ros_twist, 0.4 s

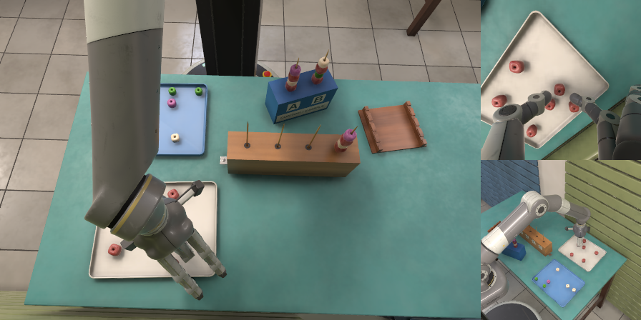R 738 37 860, 3 4 -100, 64 77 5, 33, tips 0 -29 176, 30 123 159, 0 27 178, -30 125 157. Base. Camera 797 184 1512, -36 -5 -93, -17 98 1

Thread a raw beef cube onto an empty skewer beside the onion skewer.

twist: {linear: {x: -0.002, y: 0.000, z: -0.050}, angular: {x: 0.00, y: -0.02, z: 0.00}}
gripper: {position: 0.033}
thumb: {thumb_x: 0.000, thumb_y: 0.000, thumb_z: 0.000}
index: {index_x: 0.000, index_y: 0.000, index_z: 0.000}
middle: {middle_x: 0.000, middle_y: 0.000, middle_z: 0.000}
ring: {ring_x: 0.000, ring_y: 0.000, ring_z: 0.000}
cmd_vel: {linear: {x: 0.000, y: 0.000}, angular: {z: 0.000}}
